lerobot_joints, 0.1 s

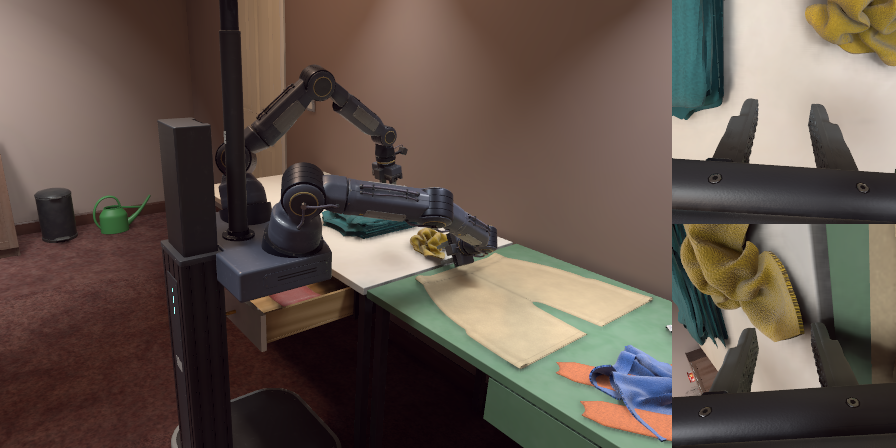R joints 29 89 36 40 0 62 -18, 652 -130 817, 11 83 -54, -7 -54 -84, 42. L joints -34 57 -36 78 11 45 4, 594 99 971, 17 0 -98, 0 -100 0, 40. Torso joints 590. Base. Camera -563 -1260 1491, 53 78 -33, 83 -56 2
{"right_j1.pos": 28.8, "right_j2.pos": 88.7, "right_j3.pos": 35.9, "right_j4.pos": 40.3, "right_j5.pos": 0.1, "right_j6.pos": 61.7, "right_j7.pos": -18.4, "right_grip.pos": 38, "left_j1.pos": -34.0, "left_j2.pos": 56.9, "left_j3.pos": -36.3, "left_j4.pos": 78.2, "left_j5.pos": 11.2, "left_j6.pos": 45.4, "left_j7.pos": 4.4, "left_grip.pos": 36, "t1.pos": 590.1, "forward.pos": 0.0, "left.pos": 0.0, "turn_left.pos": 0.0}

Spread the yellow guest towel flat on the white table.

{"right_j1.pos": 28.0, "right_j2.pos": 89.1, "right_j3.pos": 35.9, "right_j4.pos": 40.3, "right_j5.pos": 0.2, "right_j6.pos": 60.8, "right_j7.pos": -18.0, "right_grip.pos": 38, "left_j1.pos": -34.0, "left_j2.pos": 56.9, "left_j3.pos": -36.3, "left_j4.pos": 78.2, "left_j5.pos": 11.2, "left_j6.pos": 45.4, "left_j7.pos": 4.4, "left_grip.pos": 36, "t1.pos": 590.2, "forward.pos": -0.2, "left.pos": 0.2, "turn_left.pos": 0.0}
